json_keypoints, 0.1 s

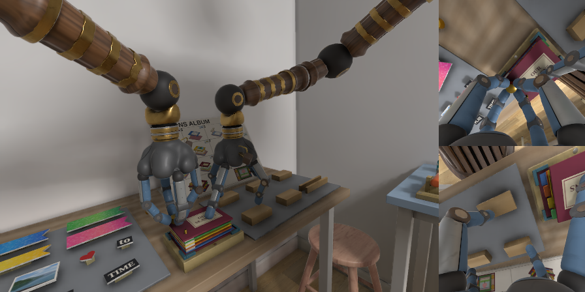R 409 256 857, 2 -3 -100, 77 64 0, 105, tips 0 -63 179, 150 0 154, 0 62 179, -146 0 158. L 328 448 883, -1 1 -100, 20 -98 -1, 18, tips 0 18 176, 19 -1 177, 0 -20 177, -18 0 177. Base. Camera -126 466 1125, 94 -29 -19, -31 -95 -8
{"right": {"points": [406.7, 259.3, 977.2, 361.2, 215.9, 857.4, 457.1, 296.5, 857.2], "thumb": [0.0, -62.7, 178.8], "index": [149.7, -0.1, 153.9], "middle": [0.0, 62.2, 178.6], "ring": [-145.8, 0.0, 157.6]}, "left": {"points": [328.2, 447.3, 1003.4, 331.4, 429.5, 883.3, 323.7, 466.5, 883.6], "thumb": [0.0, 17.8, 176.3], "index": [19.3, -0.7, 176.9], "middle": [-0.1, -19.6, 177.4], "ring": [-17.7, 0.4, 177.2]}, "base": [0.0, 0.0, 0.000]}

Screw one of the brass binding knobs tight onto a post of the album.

{"right": {"points": [405.8, 260.2, 975.5, 361.6, 215.0, 855.7, 457.8, 295.8, 855.6], "thumb": [0.0, -62.9, 178.8], "index": [142.7, 0.9, 159.9], "ring": [-145.4, 0.0, 158.2]}, "left": {"points": [327.6, 448.7, 1002.6, 324.2, 437.1, 882.7, 330.8, 458.9, 882.6], "thumb": [1.0, 12.0, 173.4], "index": [7.5, 0.4, 171.0], "middle": [0.2, -10.9, 173.4], "ring": [-6.9, 0.2, 171.3]}, "base": [0.1, -0.1, 0.000]}
